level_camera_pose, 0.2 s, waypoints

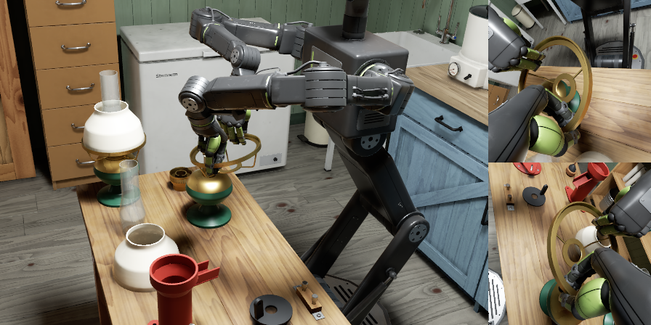R 16 669 1360, 12 97 23, -38 26 -89, 0, tips 15 37 124, 23 49 124, 6 48 123, -10 43 56, -22 42 51. L -57 674 1199, -10 97 -24, -39 -26 -88, 0, tips 15 -38 124, 23 -50 125, 6 -46 124, -10 -43 56, -22 -42 51. Base. Camera 939, 2 48 88, 100 -4 0
R504667590512597523462526411000t500500500i500500500m500500500r500500500l500500500 L486668550490597476461474412000t500500500i500500500m500500500r500500500l500500500 B500500500

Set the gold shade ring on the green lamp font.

R499662599512597523462526411000t500510497i499497499m500499500r500499501l501498501 L480664561490597476460474412000t499489497i499502498m499502499l500501500 B501500499
